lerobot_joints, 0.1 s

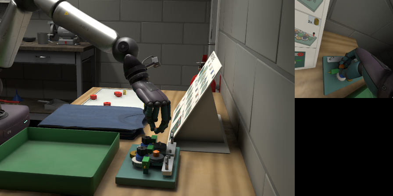R joints 4 33 -8 84 -21 33 42, 654 -144 95, -1 0 -100, 80 -60 -1, 7, tips 16 36 124, 24 60 125, 6 56 125, -10 43 55, -22 42 51. Torso joints 565. Base. Camera 733 -1094 412, -11 97 -24, 99 11 2
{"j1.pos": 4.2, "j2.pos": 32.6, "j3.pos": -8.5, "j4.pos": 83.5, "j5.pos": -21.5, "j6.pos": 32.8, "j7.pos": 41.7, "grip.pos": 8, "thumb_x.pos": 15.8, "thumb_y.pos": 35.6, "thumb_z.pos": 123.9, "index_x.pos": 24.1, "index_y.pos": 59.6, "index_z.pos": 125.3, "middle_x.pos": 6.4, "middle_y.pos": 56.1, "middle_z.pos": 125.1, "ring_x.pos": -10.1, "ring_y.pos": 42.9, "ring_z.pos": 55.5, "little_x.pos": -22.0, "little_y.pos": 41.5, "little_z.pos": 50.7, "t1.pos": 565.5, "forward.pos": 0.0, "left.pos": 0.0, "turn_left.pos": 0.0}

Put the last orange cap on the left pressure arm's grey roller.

{"j1.pos": 7.6, "j2.pos": 35.2, "j3.pos": -7.4, "j4.pos": 80.8, "j5.pos": -20.2, "j6.pos": 31.7, "j7.pos": 38.7, "grip.pos": 0, "thumb_x.pos": 15.8, "thumb_y.pos": 44.2, "thumb_z.pos": 121.4, "index_x.pos": 23.3, "index_y.pos": 55.5, "index_z.pos": 123.9, "middle_x.pos": 6.2, "middle_y.pos": 52.1, "middle_z.pos": 123.3, "ring_x.pos": -10.3, "ring_y.pos": 43.2, "ring_z.pos": 55.2, "little_x.pos": -21.5, "little_y.pos": 41.5, "little_z.pos": 50.6, "t1.pos": 565.5, "forward.pos": 0.0, "left.pos": 0.0, "turn_left.pos": 0.0}
